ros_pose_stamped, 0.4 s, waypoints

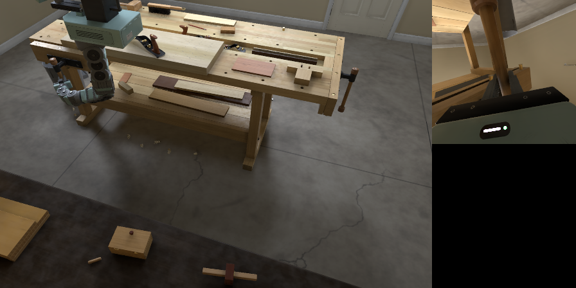R 720 -269 703, 67 -74 -10, 74 68 -5, 25. Base. Camera -929 1167 1993, 21 -65 -73, -95 -31 0
pose: {position: {x: 0.7199, y: -0.2687, z: 0.7034}, orientation: {x: 0.282, y: 0.685, z: -0.287, w: 0.607}}
gripper: {position: 0.0247}
base: {forward: 0.0000, left: 0.0000, turn_left: 0.000}

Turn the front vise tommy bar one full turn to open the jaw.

pose: {position: {x: 0.6989, y: -0.2702, z: 0.7014}, orientation: {x: 0.242, y: 0.700, z: -0.327, w: 0.587}}
gripper: {position: 0.0206}
base: {forward: 0.0000, left: -0.0001, turn_left: 0.000}
